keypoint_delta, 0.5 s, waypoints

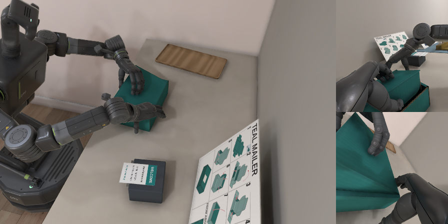R -49 823 757, 15 98 15, 71 -21 67, 96, tips 15 -12 123, 21 105 124, 4 106 125, -13 107 122, -28 103 103. L -133 765 872, 2 78 -62, -73 43 53, 58, tips 17 -10 125, 21 -81 125, 4 -86 126, -13 -87 122, -28 -81 109. Base. Camera 1674, 3 71 70, 100 -4 0

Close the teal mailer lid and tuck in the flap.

R500500501504499502498501496t500500500i500499500m500500500l500502500 L496503501493503505499501499t500502500i500498500m500498500r500498500l500498500 B500500500
